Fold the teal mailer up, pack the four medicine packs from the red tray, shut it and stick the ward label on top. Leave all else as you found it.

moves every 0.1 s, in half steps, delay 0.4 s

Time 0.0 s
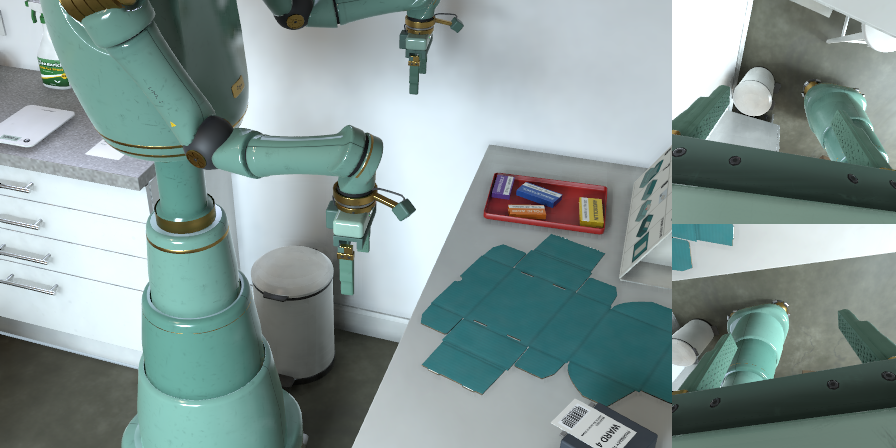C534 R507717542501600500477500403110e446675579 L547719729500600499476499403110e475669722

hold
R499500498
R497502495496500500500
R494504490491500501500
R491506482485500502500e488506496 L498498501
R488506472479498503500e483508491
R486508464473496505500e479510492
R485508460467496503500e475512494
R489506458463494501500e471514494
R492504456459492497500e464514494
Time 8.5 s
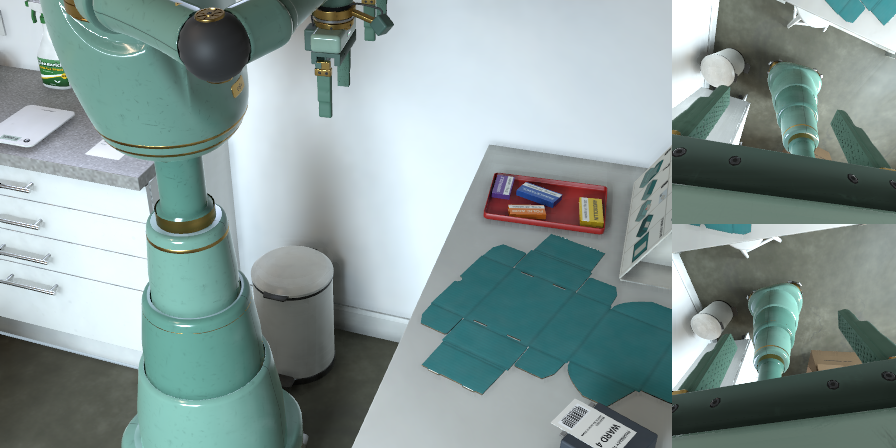C534 R499657580500600500477500403110e461608518 L517657658500600500477500403110e508611730

R500504500 L499502498
R498510501e499502498 L500510500e501496502
R498518501e499502498 L500518500e501498502
R498526501e499508498 L498524501e500506504
R500530500e499516498 L500530500e501514502
R499540498e499526498 L500542500e501526502
R500546500e499528498 L500546500e501530502
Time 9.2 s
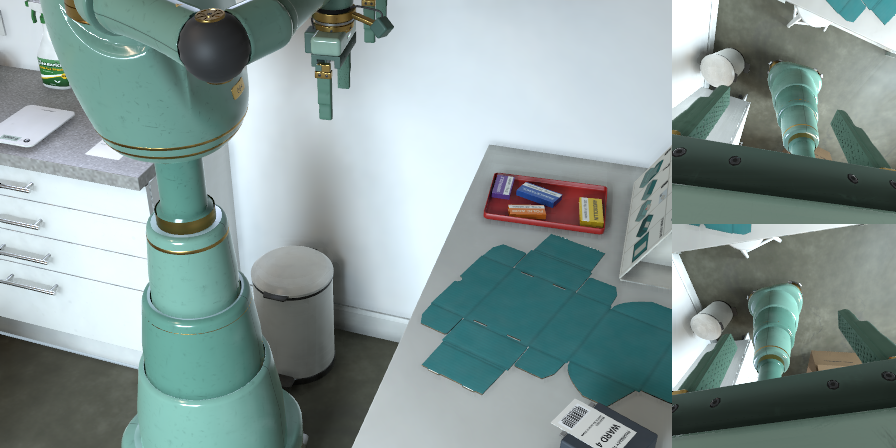C534 R498660580499600500476500403110e461609518 L517660658500600500477500403110e508611730

R500554500e502534499 L500552500e501534502
R498552501e502538499 L498552501e503536501
R500544500e501536497 L498546501e503538501
R498544501e501536497 L500544500e503538501
R498546501e502538499 L499546498e504538500
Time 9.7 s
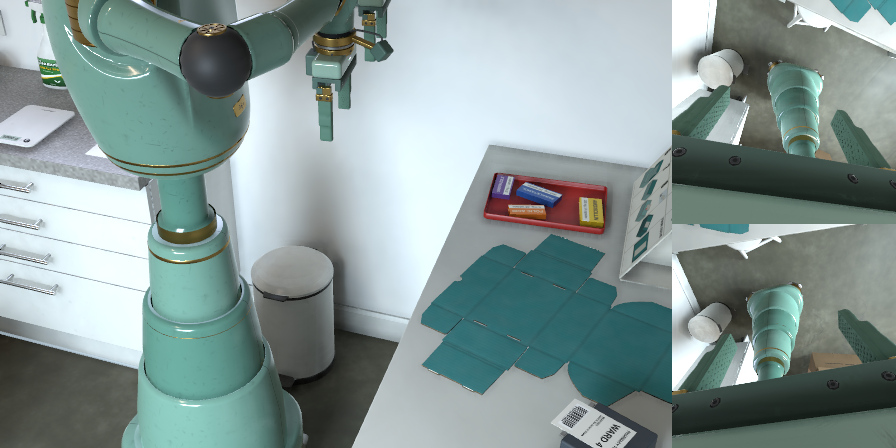C534 R499671580499600500476500403110e461615518 L517671658500600500477500403110e508617730

R500546500e502540499 L499546498e504538500
R500546500e503540498 L500546500e503540501
R500538500e502534499 L498540501e504534502
R498540501e503534498 L498540501e503536501
R498540501e503536498 L498540501e504536502
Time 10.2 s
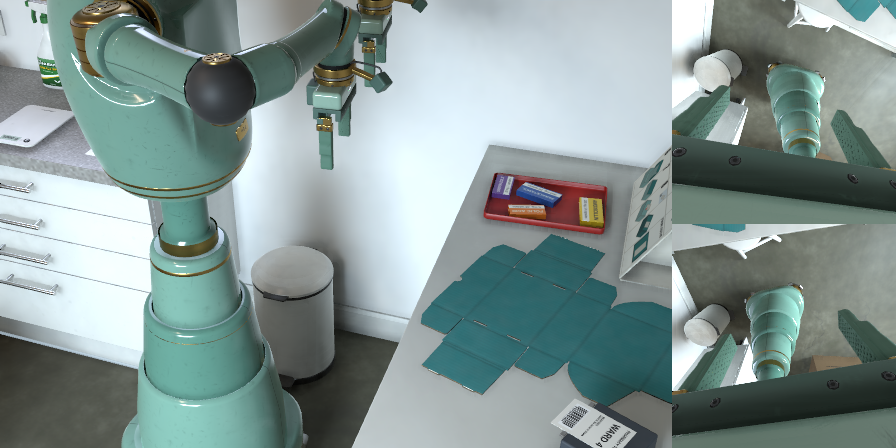C534 R499684580500600500476500403110e462625518 L517684658500600500477500403110e509628730

R500544500e503538498 L500544500e504540500
R500542500e503538498 L500542500e504538500
R500534500e503530498 L500534500e504532500
R498536501e503532498 L500536500e504532500
R498536501e503532498 L498536501e504532500
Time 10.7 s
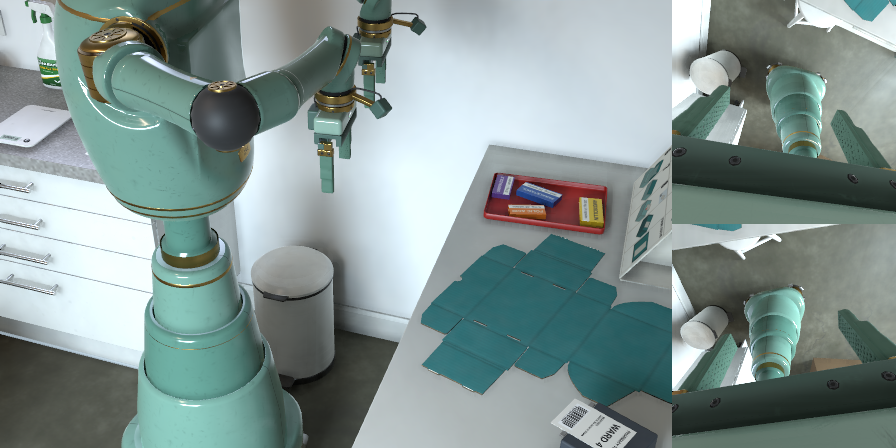C534 R499695580500600500476500403110e463635517 L517695658500600500477500403110e510637730

R500534500e503530498 L497532499e504530500
R500532500e503528498 L500530500e504530500
R500530500e503528498 L500530500e505526501
R500536500e505534497 L500538500e505532501
R498544501e505538497 L500544500e507540500
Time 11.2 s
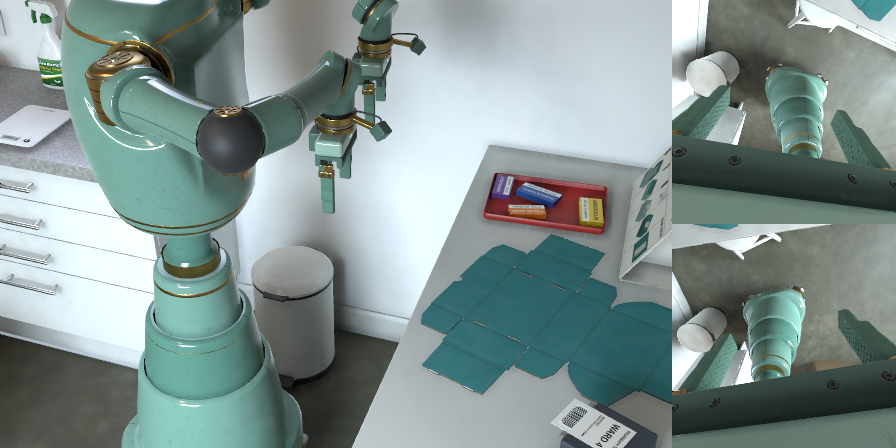C534 R499705580500600500476500403110e464643517 L517705658500600500477500403110e511646730

R498542501e505536497 L500540500e507538500
R500538500e505536497 L499538498e507534500
R500534500e505532497 L497534499e507532500
R500538500e507532496 L497538499e507534500
R498542501e507536496 L500542500e509538499
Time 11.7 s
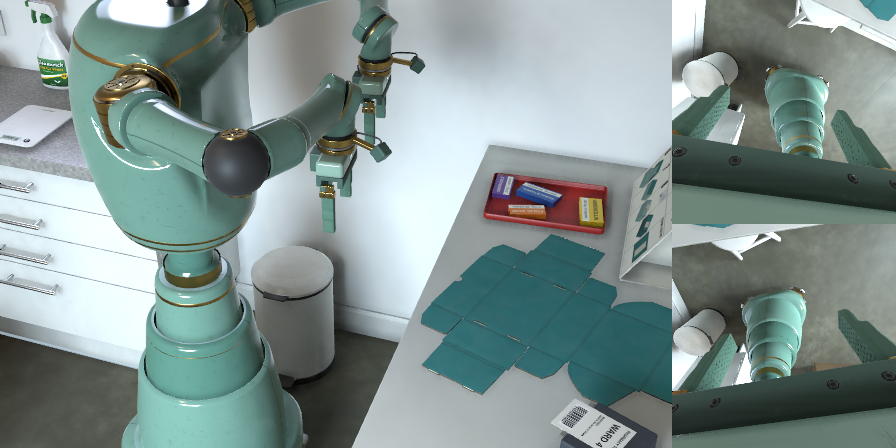C534 R499715580500600500477500403110e465652516 L518715658500600500477500403110e513655730

R498542501e507538496 L500544500e509540499
R500534500e505532497 L500534500e508532502
R498536501e507530496 L498536501e507532500
R498536501e507530496 L498536501e508532502
R500538500e507532496 L500538500e509532499
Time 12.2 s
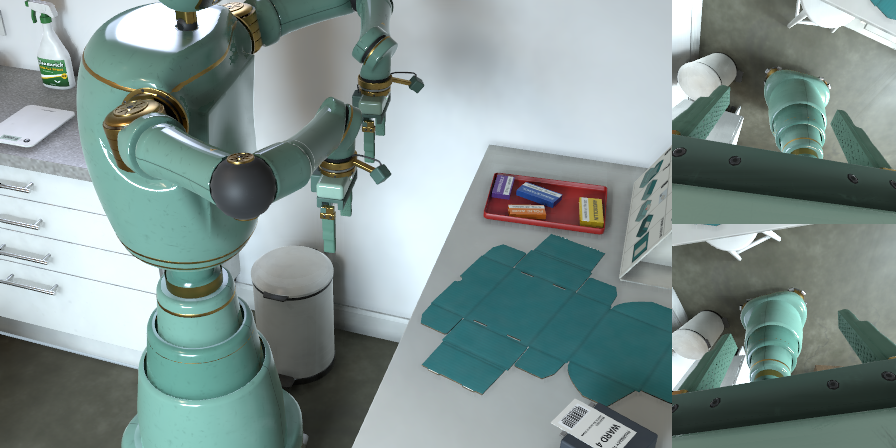C534 R499725580500600500476500403110e467662515 L518725658500600500477500403110e515664730

R500536500e507530496 L500536500e509530499
R498530501e507524496 L497530499e508526502
R497522499e505520497 L497522499e508522502
R498514501e502510496 L498514501e505512497
Le501502502
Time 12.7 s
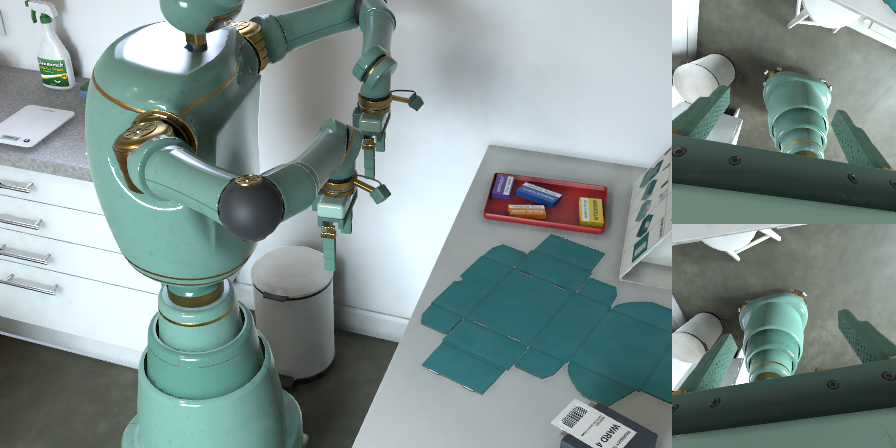C534 R499735580500600500476500403110e469670515 L518735658500600500477500403110e517673730

hold
hold
hold
hold
hold
